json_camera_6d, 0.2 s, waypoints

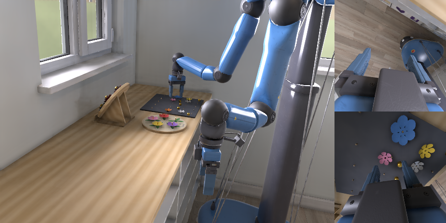R 53 -103 1878, -6 94 34, 96 -4 29, 57. L 119 211 925, -6 94 35, 0 -35 94, 94. Base. Camera 603, 6 -94 -35
{"right": {"position": [0.053, -0.103, 1.878], "rotation": [-0.290, -0.338, 0.895, 0.955, -0.042, 0.293], "gripper": 0.057}, "left": {"position": [0.119, 0.211, 0.925], "rotation": [-0.998, -0.057, -0.020, 0.001, -0.347, 0.938], "gripper": 0.094}, "base": [0.000, 0.000, 0.000]}

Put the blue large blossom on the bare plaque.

{"right": {"position": [0.065, -0.120, 1.925], "rotation": [-0.269, -0.344, 0.899, 0.961, -0.041, 0.272], "gripper": 0.057}, "left": {"position": [0.119, 0.211, 0.925], "rotation": [-0.998, -0.057, -0.020, 0.001, -0.346, 0.938], "gripper": 0.094}, "base": [0.000, 0.000, 0.000]}
